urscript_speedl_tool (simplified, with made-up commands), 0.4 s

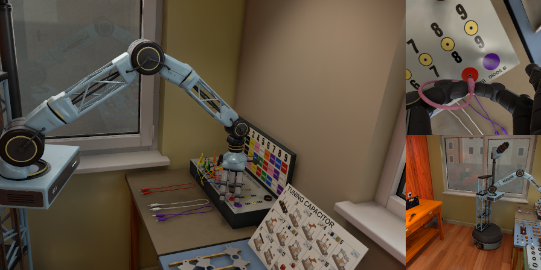R 189 745 1340, 5 99 -9, -24 -7 -97, 6, tips 0 -19 157, 30 95 176, 0 10 159, -30 97 176. Base. Camera 1631, 3 35 94, 100 -8 0

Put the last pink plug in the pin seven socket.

speedl(in_tool([0.036, -0.088, -0.062, -0.03, -0.01, 0.29]), a=5)
rq_move(255)
set_thumb([0.000, 0.003, -0.001])
set_index([0.000, 0.000, 0.000])
set_middle([0.000, 0.000, 0.000])
set_ring([0.000, -0.003, -0.001])
set_base([0.000, 0.000, 0.000])
